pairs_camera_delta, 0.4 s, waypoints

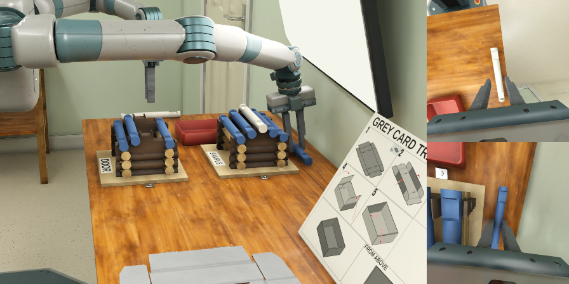R 238 12 1780, 15 92 36, 97 -22 14, 24. L -210 -150 2059, -2 94 33, -22 -32 92, 40. Base. Camera 620, 2 -94 -33

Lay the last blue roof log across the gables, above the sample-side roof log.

R: position x=-40 y=-105 z=-49 rotation rx=+0.9 ry=+2.0 rz=-4.2 grip=-24 | L: position x=+0 y=+0 z=+0 | base forward=+0 left=+0 turn_left=+0.0
